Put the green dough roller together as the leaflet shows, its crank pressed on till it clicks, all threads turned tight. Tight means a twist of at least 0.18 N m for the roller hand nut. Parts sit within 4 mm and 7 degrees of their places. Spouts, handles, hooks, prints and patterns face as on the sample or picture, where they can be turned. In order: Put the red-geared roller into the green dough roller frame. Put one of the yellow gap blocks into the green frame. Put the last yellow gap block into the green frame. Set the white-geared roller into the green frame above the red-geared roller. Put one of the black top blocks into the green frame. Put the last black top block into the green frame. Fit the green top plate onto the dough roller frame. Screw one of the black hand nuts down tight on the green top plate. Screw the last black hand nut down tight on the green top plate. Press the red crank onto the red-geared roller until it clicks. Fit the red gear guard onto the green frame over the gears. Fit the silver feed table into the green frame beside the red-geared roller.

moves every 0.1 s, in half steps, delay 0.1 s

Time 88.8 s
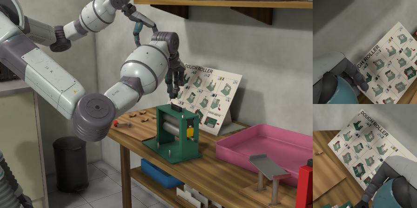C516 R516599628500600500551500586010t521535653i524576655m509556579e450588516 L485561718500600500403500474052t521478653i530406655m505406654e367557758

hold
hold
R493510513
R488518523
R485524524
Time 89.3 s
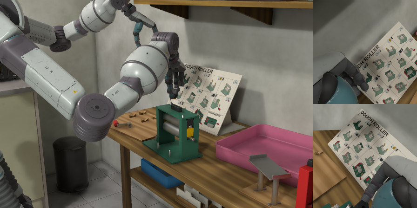C516 R515600629500600500551500586010t521535653i524576655m509556579e450589516 L485561718500600500403500474052t521478653i530406655m505405654e367557758

R490518518
R494516511
R499514504
hold
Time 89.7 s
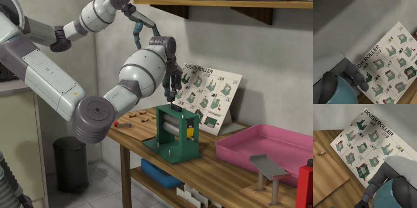C516 R513604633500600500551500586010t521535653i524576655m509556579e449591519 L485561718500600500403500474052t521478653i530406655m505405654e367557758

hold
hold
Rt503513497
hold
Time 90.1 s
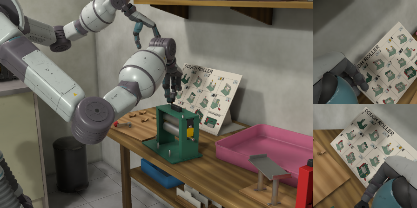C516 R513605633500600500551500586010t521535653i524576655m509556579e448591518 L485561718500600500403500474052t521478653i530406655m505406654e367557758

hold
R500502500500508500500
R500506500500518500500
R499506502500526500500
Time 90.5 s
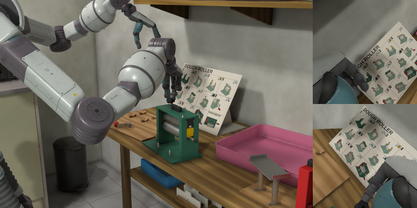C516 R513606633500600500556500583010t522535653i524576655m509556579e448592519 L485561718500600500403500474052t521478653i530406655m505406654e367557758

R497506501500538500500
R498504499499564502500
R499504502497590501500
R499504502498604499500
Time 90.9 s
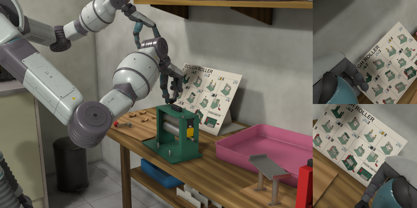C516 R513606632499600500586501552010t522535653i524576655m509556579e445597524 L484561718500600500403500474052t521478653i530406655m505406654e367557758

R499504504498600499500
R499504504498566499500
hold
hold
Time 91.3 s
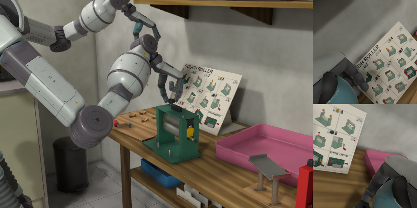C516 R513606632500600501600500506010t520535653i524576655m509556579e444603535 L484561718500600500403500474052t521478653i530406655m505405654e367557758

R501502503498500499500
Rt503509498i501491498
Rt501503499i501497499
R503504503t499500500i500501500
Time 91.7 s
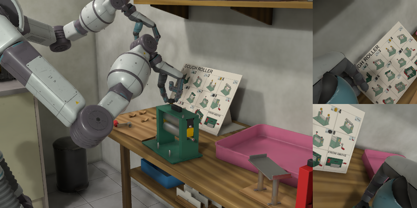C516 R513606632500600500600500506010t520535653i524576655m509556579e444603536 L484561718500600500403500474052t521478653i530406655m505406654e367557758

R503504503t499500500
R503502503t500500499i500501500
R506502502t501500500i500501500
R511502504500498500500t501498500i499503500
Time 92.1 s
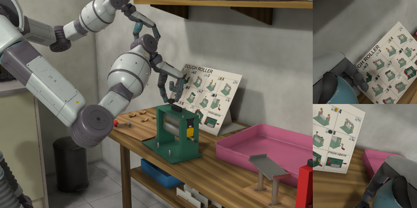C516 R514606633500600500600500506014t519532653i524577655m509555579e444602537 L484561718500600500403500474052t521478653i530406655m505406654e367557758

R521500520500492500500t502495500i499509500m500499503
R530500536500486500500t503493500i499512500m500500505e521482518
R538500537500482500500t504493500i498512500m500497507
R546500525501482498500t504497499m500499509
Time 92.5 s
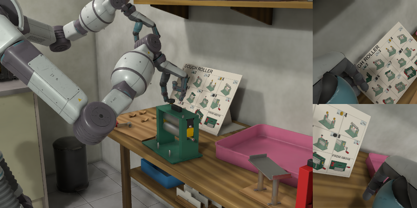C516 R518606637500600500599501513030t520520654i523587655m509555582e446601539 L484561718500600500403500474052t521478653i530406655m505406654e367557758

R545500503501482498500m500500509
R539500484503482499500t500503499i500501500
R525498466502480501500t497504500
R508500458500480500500t494504500
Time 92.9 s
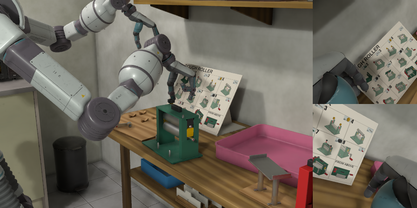C516 R526606637499600500596501527030t528522653i522592655m509554592e450597537 L485561718500600500403500474052t521478653i530406655m505406654e367557759

R487500457500480500500t492499500
R469502468500480500500t493496500
R456502487500480500500t495494501
R453500507500480500500t498494501
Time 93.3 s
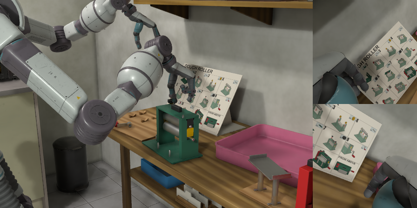C516 R523606631500600499593500538028t520524652i522592655m509554592e448596529 L485561717500600500403500474052t521478653i530406655m505406654e367557758

R459500526502482501500
R471500541502482501500
R490500547500482500500t502499500
R509500546500482500500t503501500
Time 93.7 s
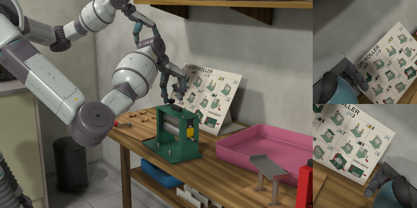C516 R515606637500600500586500550035t518518653i522592655m509554592e446598528 L484561718500600500403500474052t521478653i530406655m505406654e367557758

R527500537500482500500t504504500
R538500524500482500500t503507500
R542500502502482501500t500508500
R538502482502482501500t497507500
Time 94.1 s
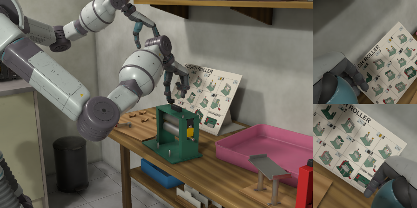C516 R520606644500600499579501561034t525519654i522592655m509554592e450595534 L484561718500600500403500474052t521478653i530406655m505406654e367557758

R526502462500482500500t495505500
R510502455501480498500t494501500
R485502459501480498500t495497500
R467500467502482501500t497495500
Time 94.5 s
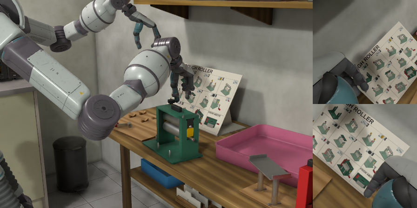C516 R524607637500600499570500571025t521527653i522592655m509554592e451592529 L485561718500600500403500474052t521478653i530406655m505406654e367557758

R457500485500482500500t499494500
R452500504500482500500t501494500
R457502525499482502500
R470500538499482502500t504497500
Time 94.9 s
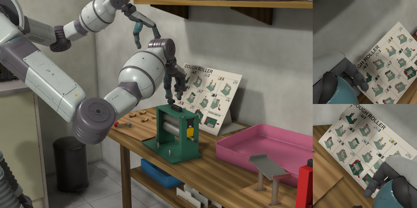C516 R515606635501600500560500580032t517521653i522592655m509554592e448593522 L485561718500600500403500474052t521478653i530406655m505405654e367557758

R488500547499482502500
R507500547500482500500t504502500
R524500536502482501500t503505500
R538500520502482501500t501506500
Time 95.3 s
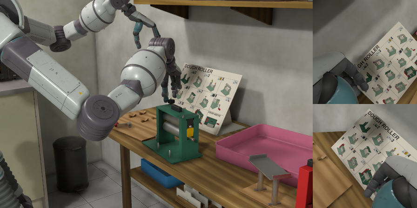C516 R513607644500600499549501587036t523516653i522592655m509554592e451592527 L484561718500600500403500474052t521478653i530406655m505406654e367557758

R540500499500482500500t497506500
R538502482500482500500
R526502481t494501500
Rt495498500
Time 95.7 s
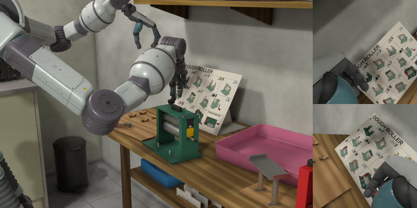C516 R520606644499600499538501593027t524526653i522592655m509554592e454589531 L485561718500600500403500474052t521478653i530406655m505405654e367557758

R501500496501498498500t496497500
Rt498496500
R501500498500500500500t498495500
Rt499495500
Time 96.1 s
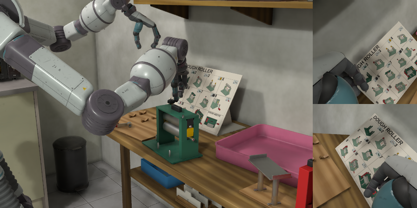C516 R521607644500600500537500593028t520525653i522592655m509554592e454589530 L484561718500600500403500474052t521478653i530406655m505406654e367557758

Rt500495500
Rt500495500
Rt501496500
R500500494t501496500
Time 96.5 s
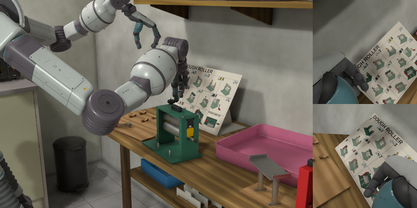C516 R521607643500600500537500593030t519522653i522592655m509554592e455589530 L485561718500600500403500474052t521478653i530406655m505405654e367557758

R500500489
R500500487t502496501
R500500487
R498500487
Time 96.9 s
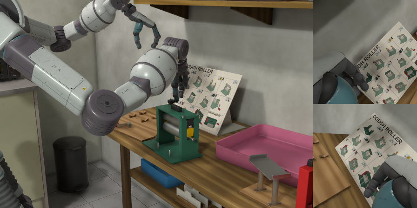C516 R521607642500600500537500593031t520522653i522592655m509554592e454589529 L485561718500600500403500474052t521478653i530406655m505406654e367557758

R496500486t503496501
R496502486
R496502486t503497500
R494502487
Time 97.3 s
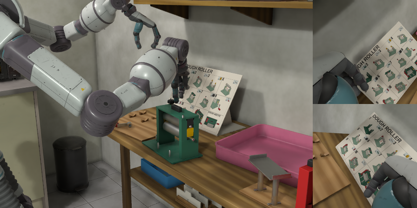C516 R521607639500600500537500593032t520520654i522592655m509554592e454589527 L485561718500600500403500474052t521478653i530406655m505406654e367557758

R493500489t503498500
R490500492t503499500
R490500492
R490500492
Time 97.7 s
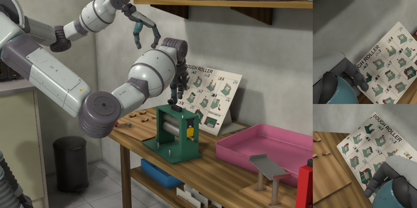C516 R520607637500600500537500593033t521520653i522592655m509554592e453589525 L485561718500600500403500474052t521478653i530406655m505406654e367557758

R489500494t503500500
R489500496t502501500
R489500496
R488500498t502502500
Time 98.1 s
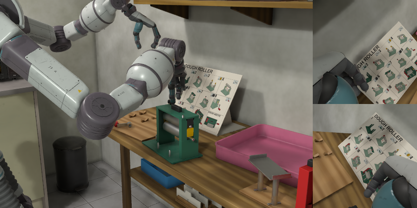C516 R518607636500600500537500593033t522520653i522592655m509554592e452589523 L485561718500600500403500474052t521478653i530406655m505406654e367557758

R487500500
R487500502t502502500
R487500502
R488500504t502503500
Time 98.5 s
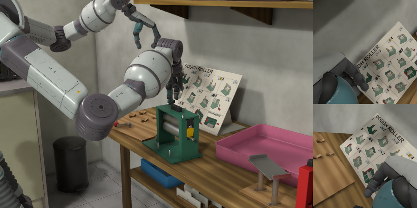C516 R515607636500600500537500593032t522520653i522592655m509554592e451590521 L485561718500600500403500474052t521478653i530406655m505406654e367557758

R490500505t501503500
R489500507
R490500509
R490500509t501503500
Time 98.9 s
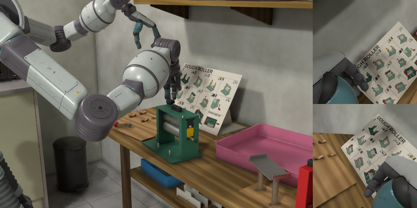C516 R513607637500600500537500593032t522520653i522592655m509554592e450590522 L485561718500600500403500474052t521478653i530406655m505406654e367557758

R492500510
R492500510t501504500
R495500513
R498500512
